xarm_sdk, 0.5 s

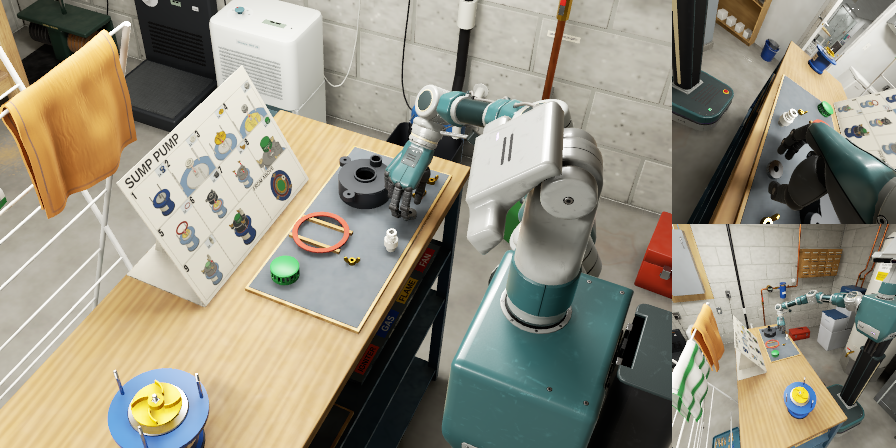R 412 -548 42, 0 0 -100, 18 98 0, 40, tips 15 20 124, 24 74 125, 6 74 125, -10 40 66, -21 39 59. Base. Camera -16 620 1194, 33 -64 -70, -89 -45 -1
arm.set_servo_cartesian([412.1, -548.4, 42.4, 179.9, 0.1, 169.5])
arm.set_gripper_position(353)
arm.move_thumb(15.0, 19.6, 124.2)
arm.move_index(23.8, 74.5, 125.3)
arm.move_middle(6.3, 74.3, 125.2)
arm.move_ring(-10.2, 40.4, 66.1)
arm.move_little(-21.0, 39.4, 59.4)
base.move(0.0, 0.0, 0.0)

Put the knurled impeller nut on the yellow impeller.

arm.set_servo_cartesian([411.7, -549.3, 29.1, 179.9, 0.1, 169.6])
arm.set_gripper_position(356)
arm.move_thumb(15.1, 19.3, 124.2)
arm.move_index(23.3, 74.7, 125.3)
arm.move_middle(6.3, 74.4, 125.1)
arm.move_ring(-10.3, 40.4, 66.6)
arm.move_little(-20.6, 39.4, 59.4)
base.move(-0.1, -0.2, 0.0)
